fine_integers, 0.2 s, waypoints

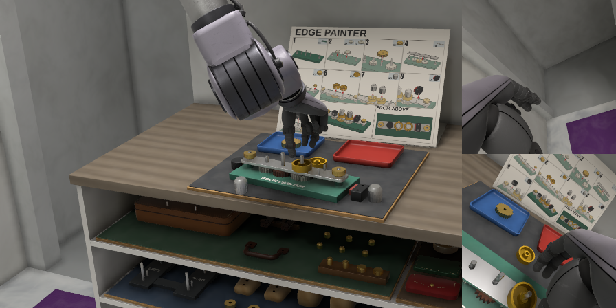R 337 -444 101, 0 0 -100, 88 -48 0, 51, tips 15 13 124, 23 80 125, 5 80 125, -11 40 66, -27 38 60. L 592 425 230, 0 0 -100, -100 0 0, 96, tips 15 12 123, 26 -105 124, 5 -106 125, -16 -106 122, -40 -102 103. Base. Camera -985 -478 599, 92 13 -36, 11 -99 -7
33682,-44367,10100,27035,15991,28,5133,1510,1344,12430,2345,7965,12545,500,7989,12536,-1130,4007,6605,-2708,3780,5957,59226,42463,22979,22214,-22214,1,9600,1501,1197,12309,2592,-10542,12444,500,-10619,12530,-1612,-10633,12168,-3972,-10202,10319,0,0,0

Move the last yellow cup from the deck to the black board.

33592,-44297,9381,27037,15995,23,5133,1519,1328,12430,2300,7987,12545,500,7963,12531,-1132,4007,6616,-2719,3792,5902,59229,42473,22985,22213,-22212,-9,9600,1500,1196,12309,2592,-10541,12444,500,-10618,12530,-1612,-10633,12168,-3972,-10202,10319,1,8,-1
